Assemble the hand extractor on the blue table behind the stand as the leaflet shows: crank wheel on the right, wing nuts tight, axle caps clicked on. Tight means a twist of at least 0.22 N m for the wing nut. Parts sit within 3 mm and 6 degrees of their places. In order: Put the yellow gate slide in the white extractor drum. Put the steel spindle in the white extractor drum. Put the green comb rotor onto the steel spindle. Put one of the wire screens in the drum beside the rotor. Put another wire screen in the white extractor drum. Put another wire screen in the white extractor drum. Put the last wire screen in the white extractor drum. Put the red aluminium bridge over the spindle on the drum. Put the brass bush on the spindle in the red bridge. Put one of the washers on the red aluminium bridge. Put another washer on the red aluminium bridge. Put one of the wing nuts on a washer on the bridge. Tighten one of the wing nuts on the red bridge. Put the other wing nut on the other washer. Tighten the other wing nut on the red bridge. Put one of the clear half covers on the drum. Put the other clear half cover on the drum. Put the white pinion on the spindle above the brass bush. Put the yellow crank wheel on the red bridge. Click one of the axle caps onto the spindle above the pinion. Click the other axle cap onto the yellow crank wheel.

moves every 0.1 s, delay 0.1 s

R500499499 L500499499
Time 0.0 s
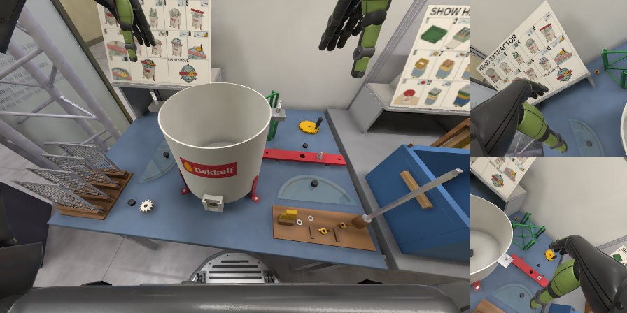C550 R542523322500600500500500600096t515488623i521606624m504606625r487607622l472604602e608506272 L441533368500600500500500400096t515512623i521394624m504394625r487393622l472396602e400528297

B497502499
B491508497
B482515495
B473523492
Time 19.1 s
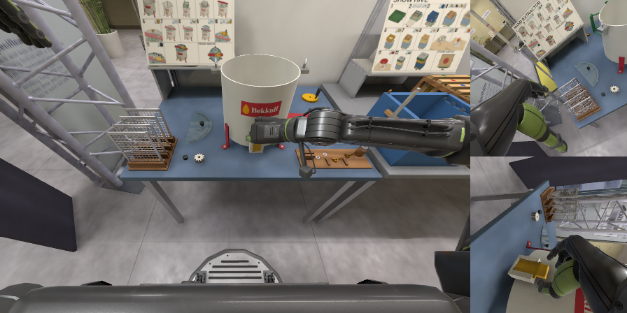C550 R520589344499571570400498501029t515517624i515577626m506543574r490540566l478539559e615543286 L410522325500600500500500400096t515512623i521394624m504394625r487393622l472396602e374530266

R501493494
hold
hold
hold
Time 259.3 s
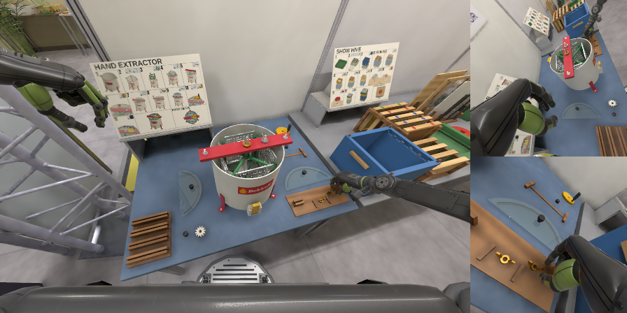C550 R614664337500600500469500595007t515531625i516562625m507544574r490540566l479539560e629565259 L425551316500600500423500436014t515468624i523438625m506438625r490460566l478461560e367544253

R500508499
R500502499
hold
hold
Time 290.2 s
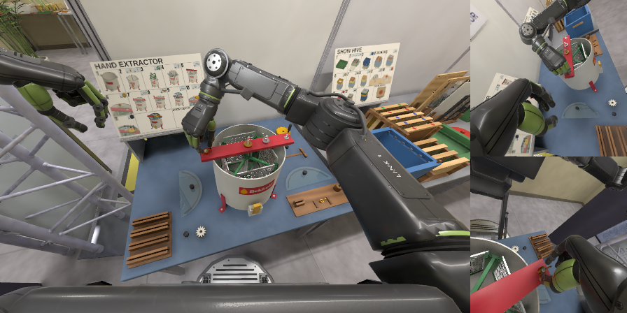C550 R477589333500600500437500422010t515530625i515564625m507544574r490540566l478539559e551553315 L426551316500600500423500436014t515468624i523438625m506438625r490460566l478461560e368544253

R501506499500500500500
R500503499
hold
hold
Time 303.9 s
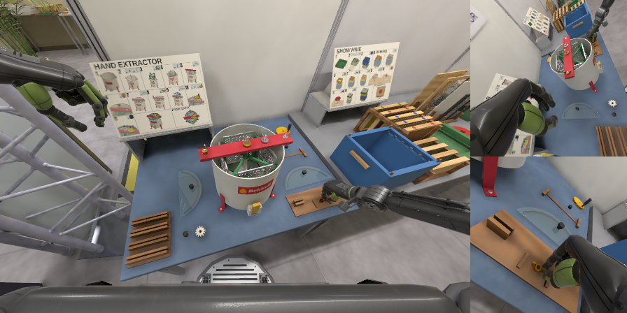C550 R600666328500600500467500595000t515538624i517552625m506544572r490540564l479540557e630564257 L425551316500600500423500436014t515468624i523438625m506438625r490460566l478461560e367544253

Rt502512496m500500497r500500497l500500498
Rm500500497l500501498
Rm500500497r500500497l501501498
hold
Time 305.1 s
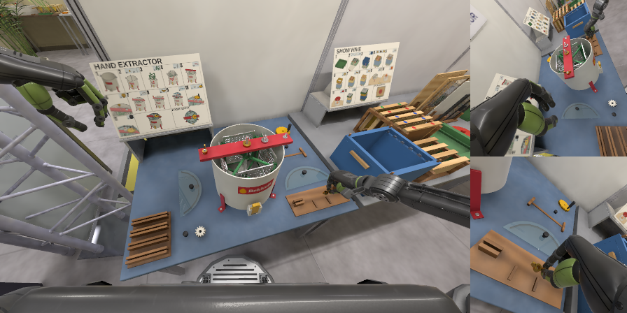C550 R597643330500600500484500599000t515539624i516552626m506545563r490542556l478542551e633557247 L425551316500600500423500436014t515468624i523438625m506438625r490460566l478461560e367544253

R479455510500514500500
R476456511500514500500
R474458512500514500500e496496523
R473459513500514500500
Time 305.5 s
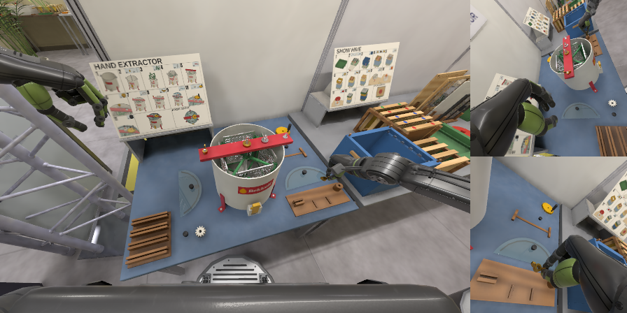C550 R589626334500600500503500600000t515539624i516552626m506545563r490542556l478542551e632556249 L425551316500600500423500436014t515468624i523438625m506438625r490460566l478461560e367544253

R472459514500513500500
R470461514500511500500
R470462514500509500500
R470462514
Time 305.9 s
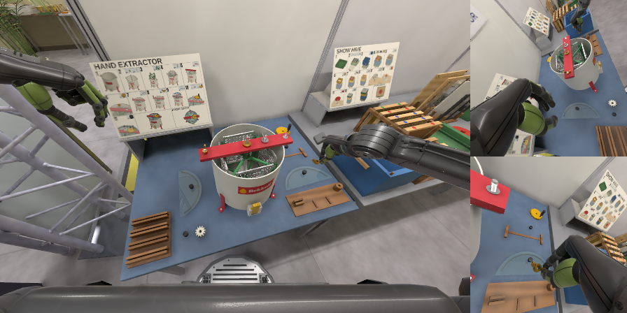C550 R577609340500600500522500597000t515539624i516552626m506545563r490542556l478542551e629554263 L425551316500600500423500436014t515468624i523438625m506438625r490460566l478461560e367544253

R470462514500501500500e482484533
R470462513
R471461513
R470462514
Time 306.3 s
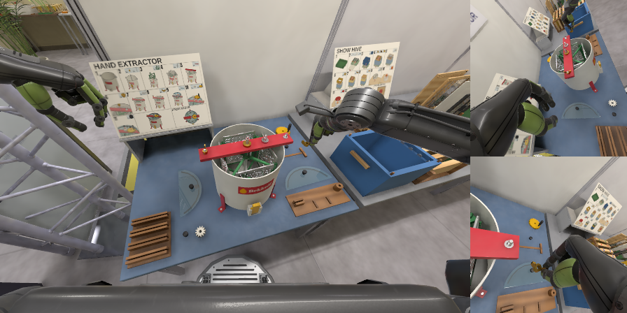C550 R562590347500600500526500597000t515539624i516552626m506545563r490542556l478542551e619546281 L425551316500600500423500436014t515468624i523438625m506438625r490460566l478461560e368544253

R470467513
R479488509
R489508505
R496510501
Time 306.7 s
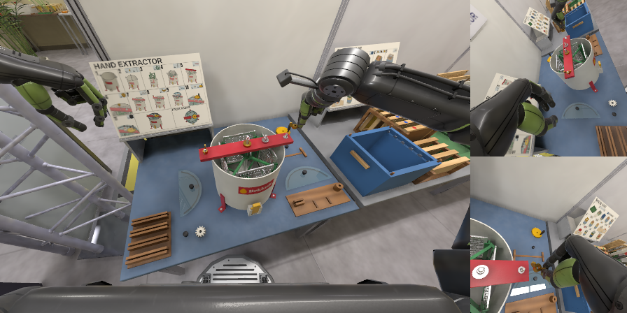C550 R551581352500600500526500597000t515539624i516552626m506545563r490542556l478542551e612543290 L425551316500600500423500436014t515468624i523438625m506438625r490460566l478461560e368544253

hold
hold
hold
hold
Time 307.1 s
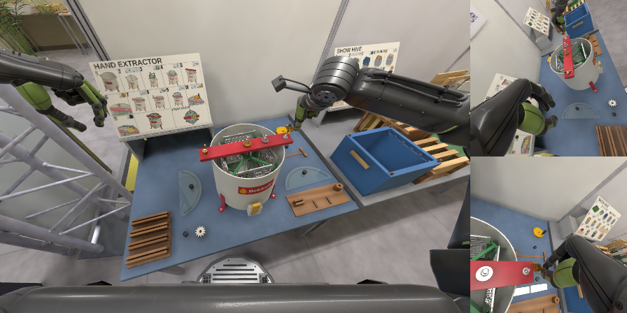C550 R550583352500600500526500597000t515539624i516552626m506545563r490542556l478542551e611544290 L425551316500600500423500436014t515468624i523438625m506438625r490460566l478461560e368544253

hold
R502500499
hold
hold
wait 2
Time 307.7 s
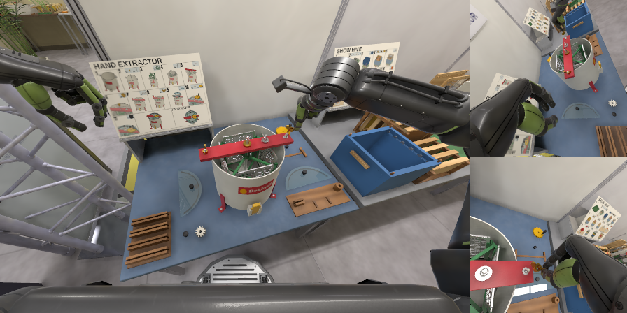C550 R551583352500600500526500597000t515539624i516552626m506545563r490542556l478542551e611544290 L425551316500600500423500436014t515468624i523438625m506438625r490460566l478461560e368544253

R500499499
R499499498501500500500
R498500497502500500500
R497501496503500500500
R496501496503500500500
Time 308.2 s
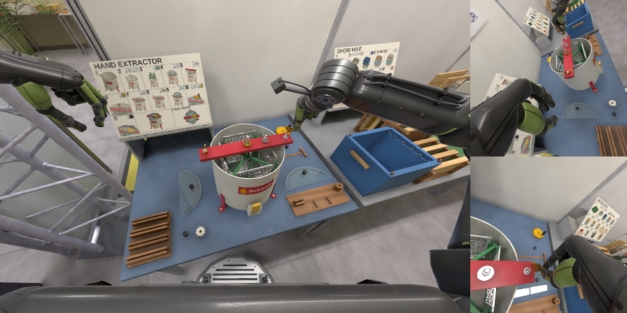C550 R550584352500600502526498597000t515539624i516552626m506545563r490542556l478542551e611544290 L425551316500600500423500436014t515468624i523438625m506438625r490460566l478461560e368544253

R496501497502500500500
R497501497502500501500
R498501497502500500500
R499500498502500500500
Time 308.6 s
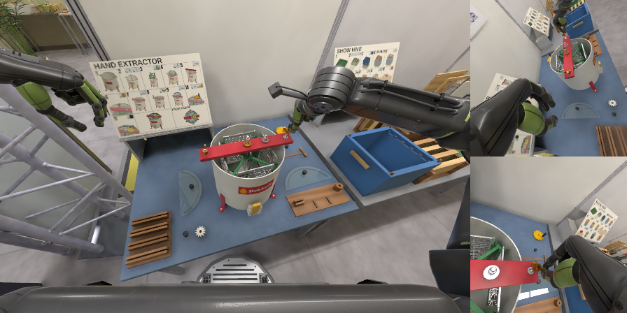C550 R548584351500600506526495596000t515539624i516552626m506545563r490542556l478542551e611545290 L425551316500600500423500436014t515468624i523438625m506438625r490460566l478461560e368544253

R499500498
R500501499
R501502499
R501502499
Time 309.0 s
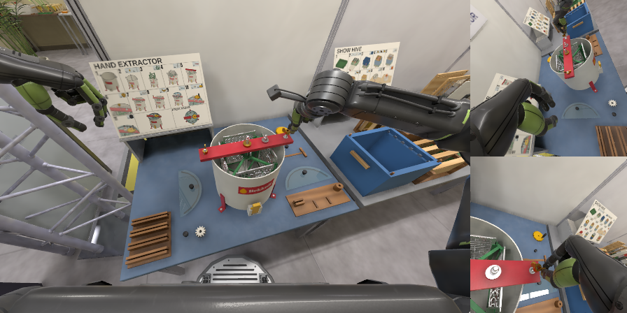C550 R547585351500600507526493596000t515539624i516552626m506545563r490542556l478542551e611545291 L425551316500600500423500436014t515468624i523438625m506438625r490460566l478461560e368544253

R501501499
R501502499
R501502499e500499500
R500502499e500497500
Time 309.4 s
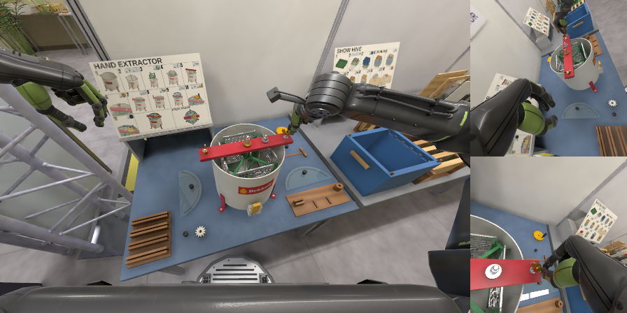C550 R548587351500600507526493596000t515539624i516552626m506545563r490542556l478542551e611546290 L425551316500600500423500436014t515468624i523438625m506438625r490460566l478461560e368544253

R500502499
R501502499
R501501498
R501501498
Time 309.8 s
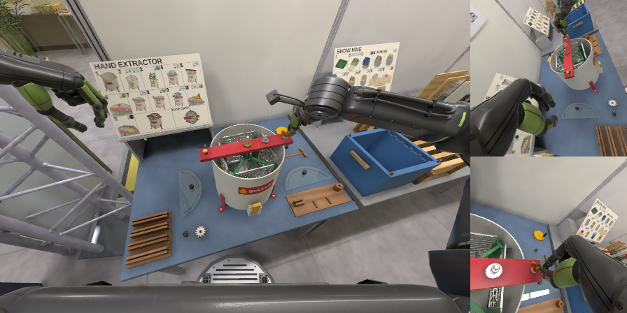C550 R548588351500600507526493596000t515539624i516552626m506545563r490542556l478542551e611545290 L425551316500600500423500436014t515468624i523438625m506438625r490460566l478461560e368544253

R501501499
R500501499
hold
hold
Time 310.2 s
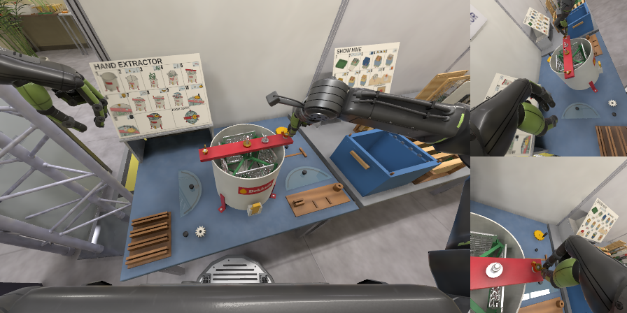C550 R547589351500600507526494596000t515539624i516553626m506545563r490542556l478542551e611546290 L425551316500600500423500436014t515468624i523438625m506438625r490460566l478461560e368544253

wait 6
Rt502508498i502491497r500501500
Rt500502499i500497499r500501500
Rt500499500i500501500r500499500
R500499499t500497500i499503500r500499500
Rt500495500i499506500m500500501
Rt501482500i499520499m500501503r500499502l500499501
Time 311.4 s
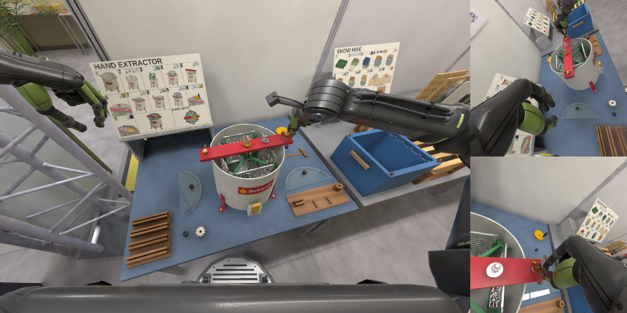C550 R547589351500600507526493596000t515537624i516555626m506545563r490542556l478542551e611546290 L425551316500600500423500436014t515468624i523438625m506438625r490460566l478461560e368544253

Rt500478500i499524499m500499507r500499506l501498505
Rt500483500m500499504r500499505l501497505
Ri500508500m500498507l501498505
Rm500499505r500501504l500500503
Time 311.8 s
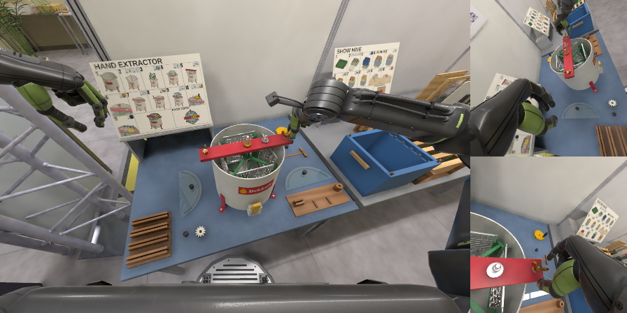C550 R547589351500600507526493596029t515517624i515578625m506544569r490540561l479540555e611546290 L425551316500600500423500436014t515468624i523438625m506438625r490460566l478461560e368544253

Rl500500503
Rr500500502
Rm500500501r500500502
R500499498r500499501l500500501
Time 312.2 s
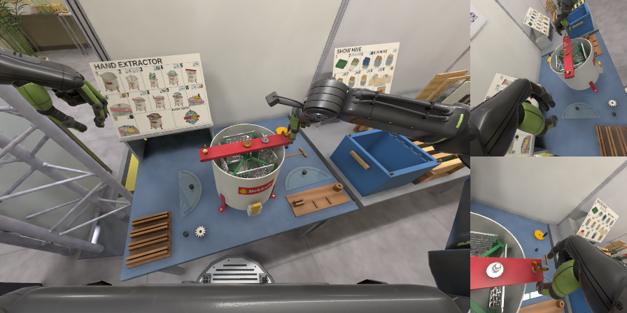C550 R547589351500600507526493596033t515514624i515580625m506543574r490541565l479539559e611546290 L425551316500600500423500436014t515468624i523438625m506438625r490460566l478461560e368544253

R500499497499500500500
R500499496r500500501
R500499496499500500500
R499499496
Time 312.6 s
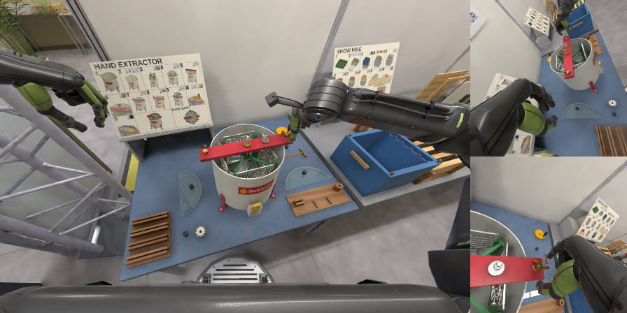C550 R547589350500600506526495596033t515514624i515580625m506543574r490540566l478539560e611546291 L425551316500600500423500436014t515468624i523438625m506438625r490460566l478461560e368544253

R499499496499500500500
R499499496
R499499497499500500500
R500499497
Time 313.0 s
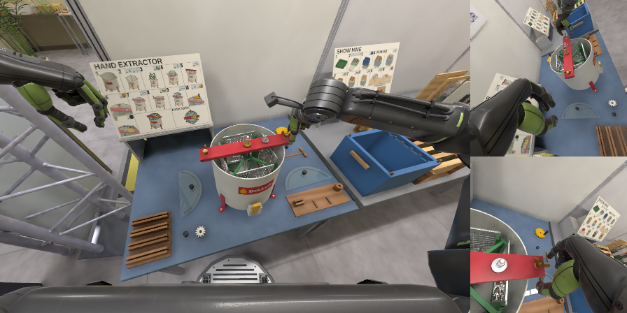C550 R546589348500600504526496596033t515514624i515580625m506543574r490541566l478539560e611546291 L425551316500600500423500436014t515468624i523438625m506438625r490460566l478461560e368544253

R500499496499500500500
R500499496
R499499496499500500500
R499499496
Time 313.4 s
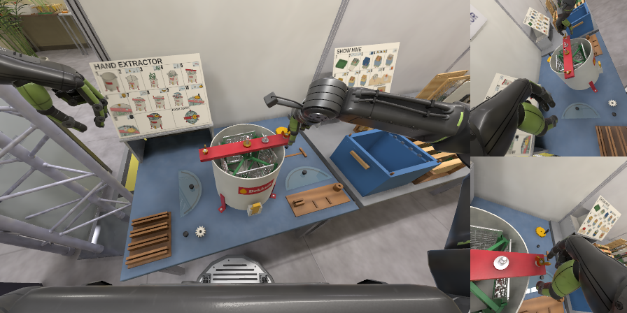C550 R546589347500600503526497596033t515514624i515580625m506543574r490541566l478539560e611546291 L425551316500600500423500436014t515468624i523438625m506438625r490460566l478461560e368544253

R500499497499500500500
R500499497
R500499496499500501500
R499499496
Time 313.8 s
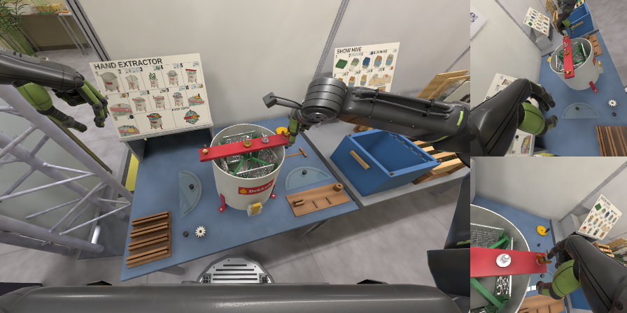C550 R545589346500600501526499597033t515514624i515580625m506543574r490541566l478539560e611545291 L425551316500600500423500436014t515468624i523438625m506438625r490460566l478461560e368544253

R500499497499500500500
hold
hold
R501499498
R502499496
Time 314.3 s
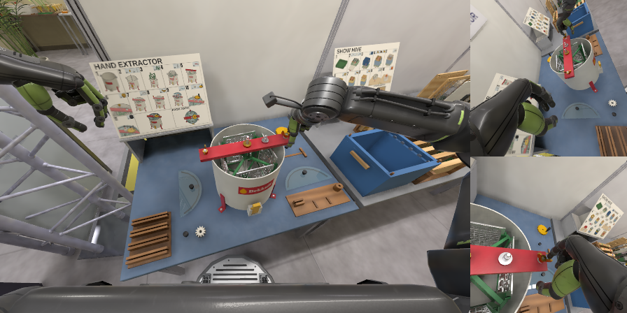C550 R545589345500600500526500597033t515514624i515580625m506543574r490541566l478539560e610545291 L425551316500600500423500436014t515468624i523438625m506438625r490460566l478461560e368544253

R503499494
R502499492
R500499490i500498500
R498500490
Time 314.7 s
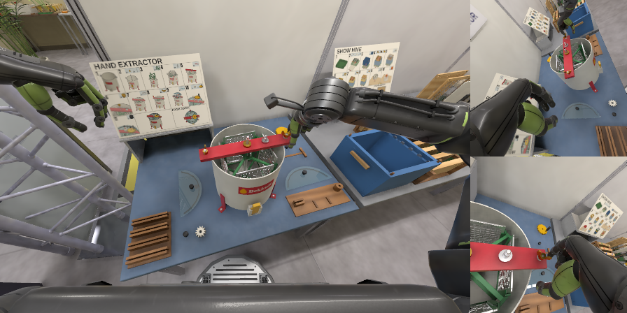C550 R546589343500600500526500597034t515514624i515583626m506543574r490541566l478539560e611545290 L425551316500600500423500436014t515468624i523438625m506438625r490460566l478461560e368544253

R496500491i499494500
R493499492i500493500
R491499494
R489499497i501492499
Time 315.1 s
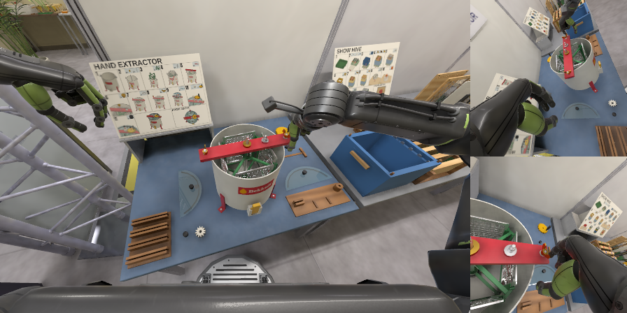C550 R544589340500600500526500596034t515514624i514582626m506543574r490541566l478539560e610545292 L425551316500600500423500436014t515468624i523438625m506438625r490460566l478461560e367544253

R488499500
R489499503i502494500
R490499505
R493500508
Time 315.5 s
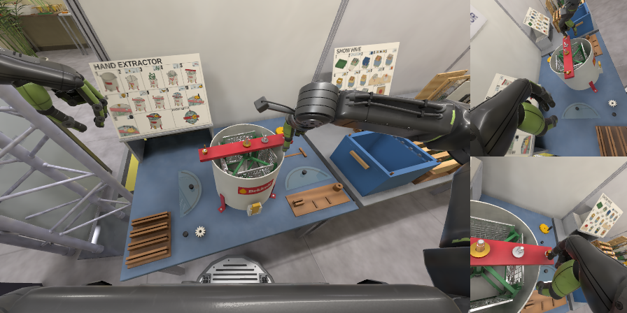C550 R540589340500600500527500596031t515514624i514576625m506543574r490541566l478539560e607545294 L425551316500600500423500436014t515468624i523438625m506438625r490460566l478461560e367544253

R496500509i501501500
R500500509i501504500
R503500509i501505500
R506500507i500507501
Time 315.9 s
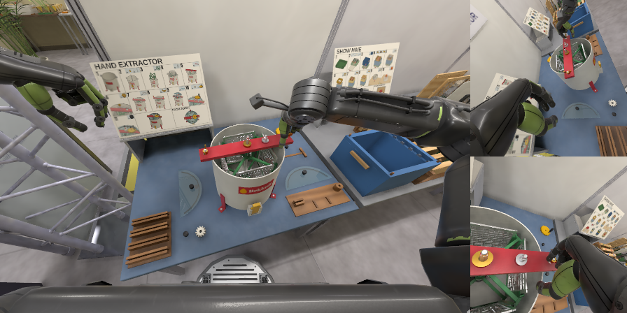C550 R538589345500600500526500596029t515514624i516572625m506543574r490541566l478539560e605545296 L425551316500600500423500436014t515468624i523438625m506438625r490460566l478461560e368544253

R508500505i500508501e505498496
R511500503i499509501
R513499501i499508500
R513499498i499507500
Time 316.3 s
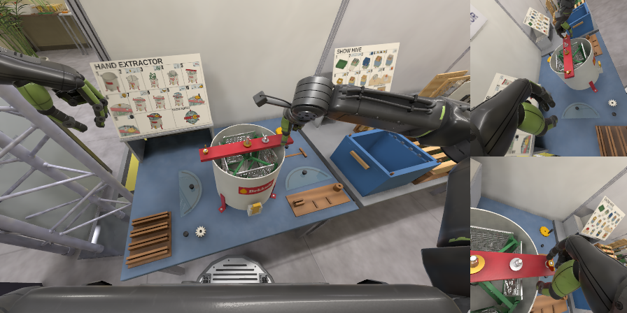C550 R541589347500600500526500597032t515514624i516578626m506543574r490541566l478539560e608545294 L425551316500600500423500436014t515468624i523438625m506438625r490460566l478461560e368544253

R512499495
R510499492500501500500i498503500
R508499490i498500500
R505500490i498498500
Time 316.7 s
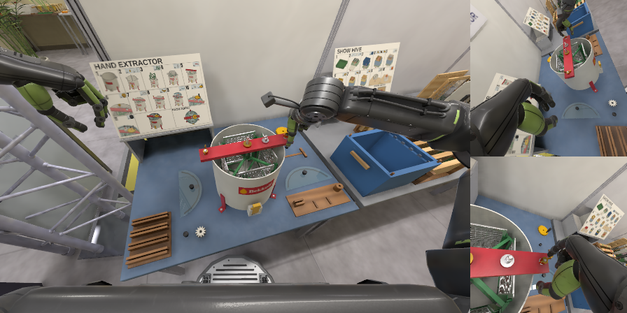C550 R545589345500600500526500597035t515514624i516585626m506543574r490541566l478539560e610546292 L425551316500600500423500436014t515468624i523438625m506438625r490460566l478461560e368544253

R502500489i499496500
R499499489i499494500
R497499491i500493500
R493499493i500492499
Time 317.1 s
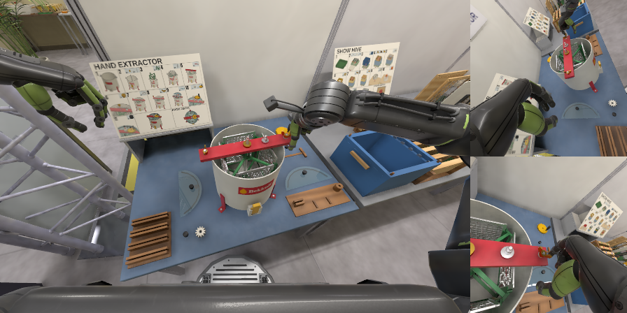C550 R545589341500600500526500596036t515514624i514586626m506543574r490541566l478539560e611546290 L425551316500600500423500436014t515468624i523438625m506438625r490460566l478461560e368544252

R491499494i501491499
R489499496i501491499
R488499499i502492500
R489499503
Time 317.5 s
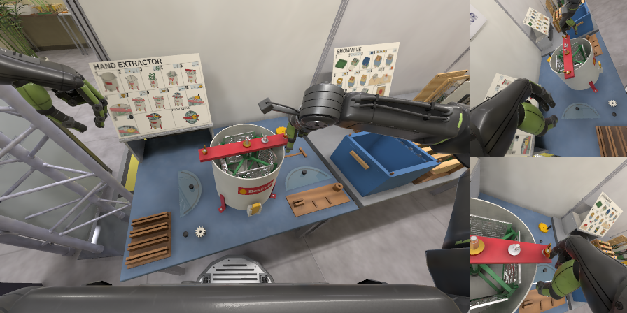C550 R542590340500600500527500596033t515514624i513580625m506543574r490541566l478539560e609546292 L425551316500600500423500436014t515468624i523438625m506438625r490460566l478461560e367544252

R490499505
R493499508
R495499509i501501501e495496504
R499500509i501503501
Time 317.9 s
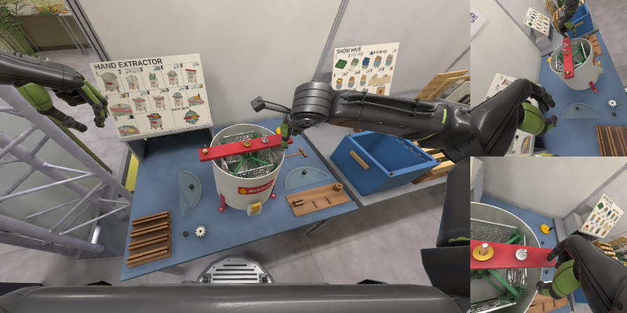C550 R538590342500600500527500596029t515514624i515573625m506543574r490541566l478539560e606546296 L425551316500600500423500436014t515468624i523438625m506438625r490460566l478461560e368544253

R502500509i501505501
R506500508i501507500
R508499506i500508500
R510499503i500509500
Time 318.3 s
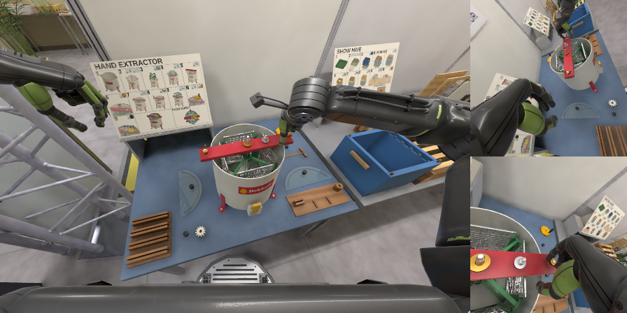C550 R539590346500600500526500596029t515514624i516573625m506543574r490541566l478539560e605545296 L425551316500600500423500436014t515468624i523438625m506438625r490460566l478461560e368544253

R512499501i499508500
R513499498i499507500
R512499496i498505500
R510499495
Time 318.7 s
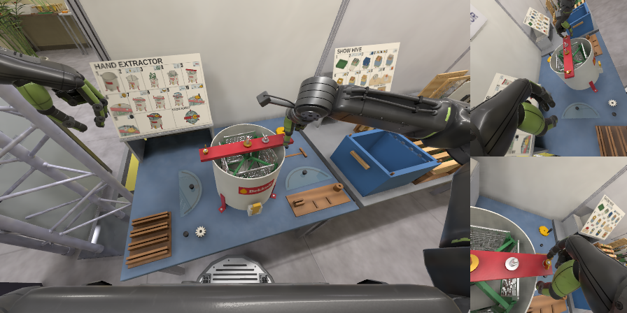C550 R543590347500600500526500597033t515514624i517581625m506543574r490541566l478539560e608545293 L425551316500600500423500436014t515468624i523438625m506438625r490460566l478461560e368544253

R508499494i498500500
Ri498498500
Ri498497500
Ri499496500
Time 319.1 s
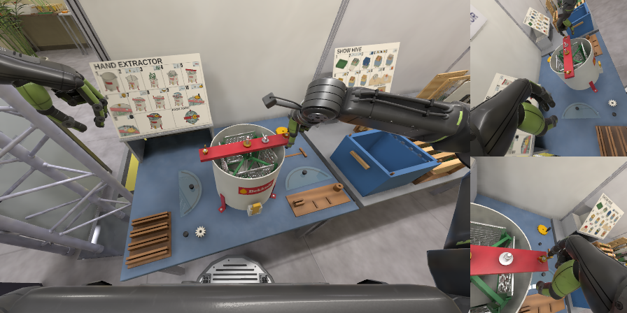C550 R545590345500600500526500597035t515514624i515585625m506543574r490541566l478539560e610546291 L425551316500600500423500436014t515468624i523438625m506438625r490460566l478461560e368544253

Ri499495500
Ri500495500
Ri500494500
hold
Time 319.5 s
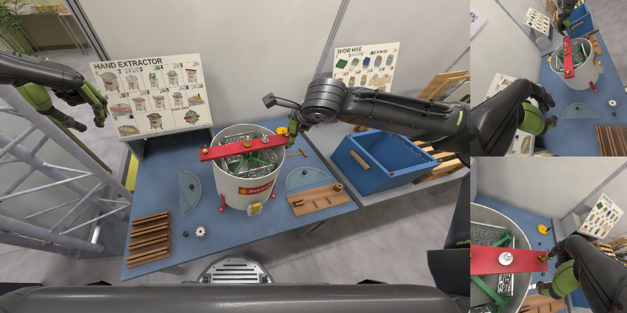C550 R545590345500600500526500596034t515514624i514582625m506543574r490541566l478539560e610545291 L425551316500600500423500436014t515468624i523438625m506438625r490460566l478461560e368544253

Ri501494500
hold
hold
Ri501495500
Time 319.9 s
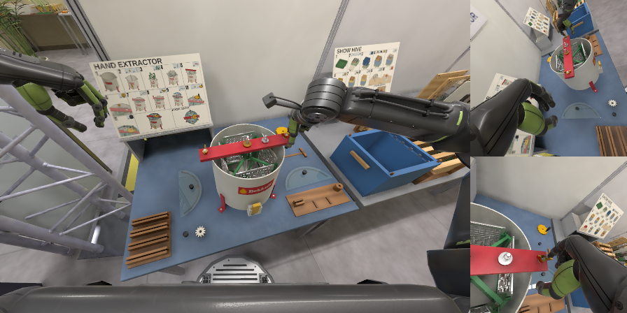C550 R545590345500600500526500596033t515514624i515581626m506543574r490541566l478539560e610545291 L425551316500600500423500436014t515468624i523438625m506438625r490460566l478461560e368544252

R501499497
R502499495i500494499
R502499492i500494499
R501499490
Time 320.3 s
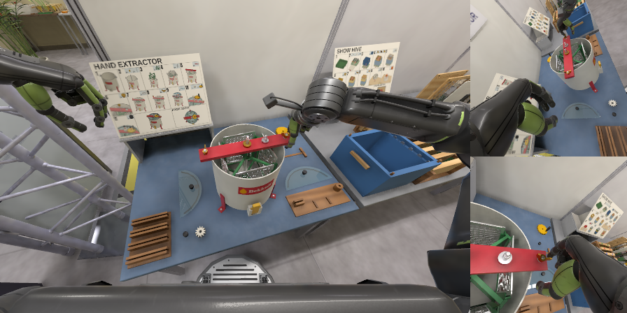C550 R546590344500600500526500596032t515514624i515579625m506543574r490541566l478539560e611546290 L425551316500600500423500436014t515468624i523438625m506438625r490460566l478461560e368544252

R499499489
R496499490
R494500492i501496500
R492500494
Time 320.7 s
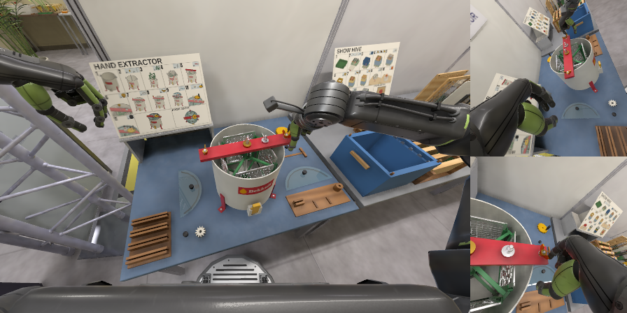C550 R545590341500600500527500596032t515514624i514579625m506543574r490541566l478539560e611546290 L425551316500600500423500436014t515468624i523438625m506438625r490460566l478461560e367544253

R490499496
R488499499
R489499502i501497500
R490499505
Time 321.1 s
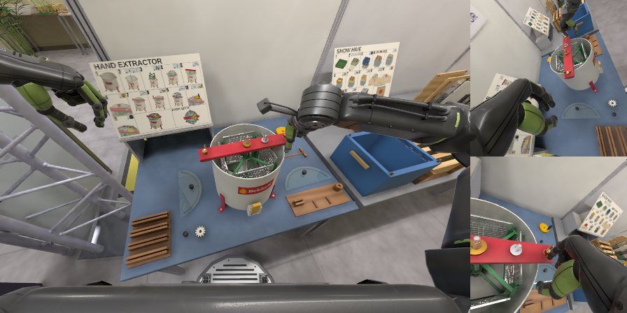C550 R541590340500600500527500596031t515514624i515576625m506543574r490541566l478539560e607545294 L425551316500600500423500436014t515468624i523438625m506438625r490460566l478461560e367544253

R492499507i501501500
R495500508
R499500509i501504500
R501500509i501505501
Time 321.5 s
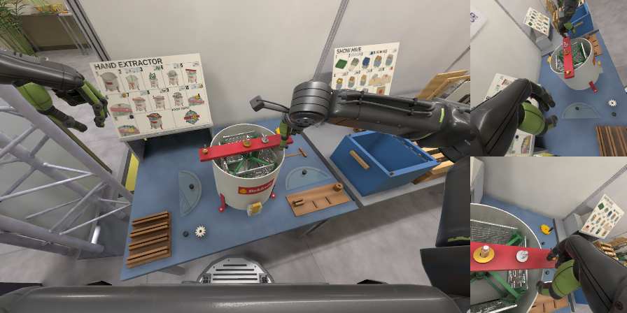C550 R538590343500600500527500596029t515514624i515574625m506543574r490541566l478539560e605546296 L425551316500600500423500436014t515468624i523438625m506438625r490460566l478461560e368544253

R504500508i500507501e501497499
R507500506i500507501
R510499504i499507500
R512499502i499507500
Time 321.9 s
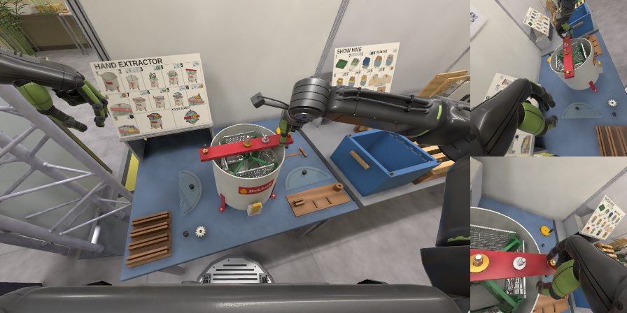C550 R539590346500600500526500596031t515514624i516576626m506543574r490541566l478539560e606545296 L425551316500600500423500436014t515468624i523438625m506438625r490460566l478461560e368544253

R513499500
R513499497i499505500
R511499494
R509499491i498501500
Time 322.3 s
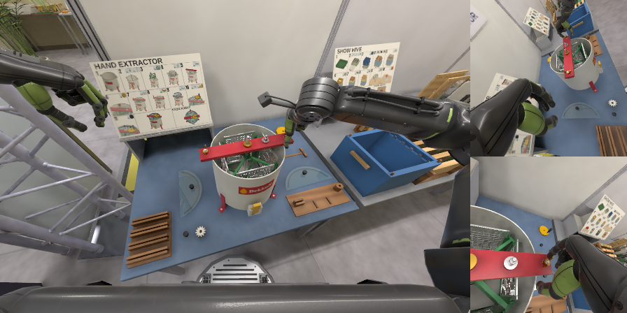C550 R544590346500600500526500597034t515514624i516583626m506543574r490541566l478539560e610545292 L425551316500600500423500436014t515468624i523438625m506438625r490460566l478461560e368544253

R507499490
R504499489i498497499
R500499489i499495499
R498499490i500494499
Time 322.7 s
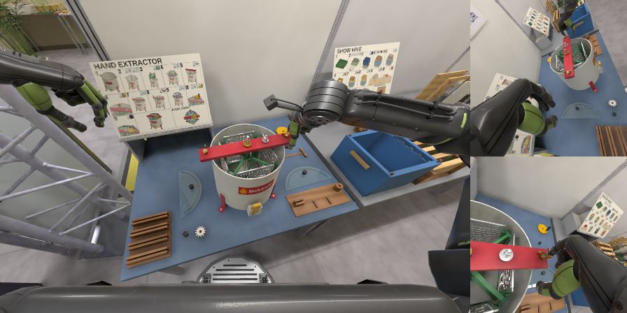C550 R546590343500600500526500597036t515514624i514586625m506543574r490541566l478539560e611546290 L425551316500600500423500436014t515468624i523438625m506438625r490460566l478461560e368544253

R495499492i500493500
R492499493i501492500
R490499495i501492500
R489499498i502492500
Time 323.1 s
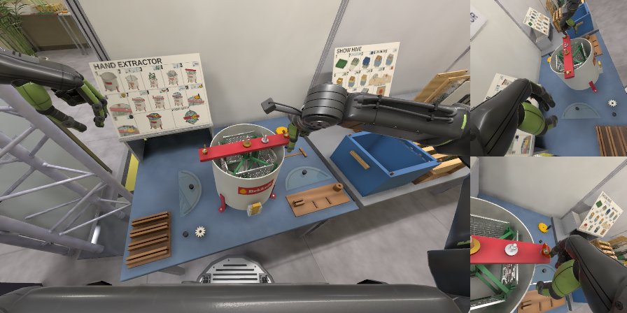C550 R544590340500600500527500596035t515514624i513583625m506543574r490541566l478539560e610546291 L425551316500600500423500436014t515468624i523438625m506438625r490460566l478461560e367544253

R489499501i502492500
R489499503
R491499506i502495500
R493499508i502499501
